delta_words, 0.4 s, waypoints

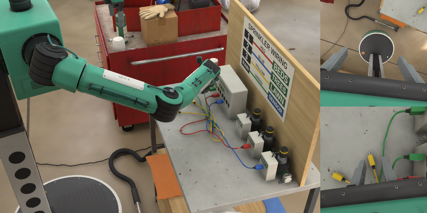R 118 1102 1478, -23 86 45, 90 1 44, 34. L -216 776 1586, 0 100 0, 41 0 -91, 110. Base. Camera 1167, -2 62 78, 100 4 0

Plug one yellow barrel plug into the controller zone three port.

R left 7 down 6 near 5 ccw 10 L right 0 tipaway 0 B500500500
